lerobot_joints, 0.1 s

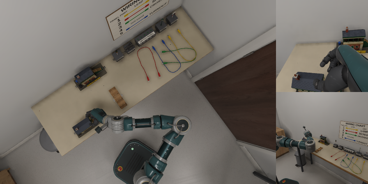R joints 99 94 -97 130 66 -41 94, 486 -253 208, 33 66 -67, 87 -49 -6, 19, tips 15 24 125, 15 72 125, 6 43 74, -10 40 66, -21 39 60. Torso joints 628. Base. Camera 276 -451 1277, 6 -9 -99, -84 -54 0
{"j1.pos": 99.1, "j2.pos": 94.3, "j3.pos": -97.2, "j4.pos": 130.2, "j5.pos": 66.2, "j6.pos": -41.2, "j7.pos": 94.2, "grip.pos": 20, "thumb_x.pos": 14.9, "thumb_y.pos": 23.9, "thumb_z.pos": 124.7, "index_x.pos": 15.4, "index_y.pos": 71.9, "index_z.pos": 125.3, "middle_x.pos": 6.1, "middle_y.pos": 43.4, "middle_z.pos": 74.2, "ring_x.pos": -9.5, "ring_y.pos": 40.4, "ring_z.pos": 66.2, "little_x.pos": -20.9, "little_y.pos": 39.5, "little_z.pos": 59.5, "t1.pos": 628.3, "forward.pos": 0.0, "left.pos": 0.0, "turn_left.pos": 0.0}

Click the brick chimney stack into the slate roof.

{"j1.pos": 97.7, "j2.pos": 89.3, "j3.pos": -97.8, "j4.pos": 130.3, "j5.pos": 59.3, "j6.pos": -41.9, "j7.pos": 100.6, "grip.pos": 18, "thumb_x.pos": 14.8, "thumb_y.pos": 25.3, "thumb_z.pos": 124.7, "index_x.pos": 14.4, "index_y.pos": 71.9, "index_z.pos": 125.3, "middle_x.pos": 5.8, "middle_y.pos": 43.8, "middle_z.pos": 73.9, "ring_x.pos": -9.6, "ring_y.pos": 40.4, "ring_z.pos": 66.2, "little_x.pos": -20.7, "little_y.pos": 39.5, "little_z.pos": 59.3, "t1.pos": 628.3, "forward.pos": 0.1, "left.pos": -0.2, "turn_left.pos": 0.0}
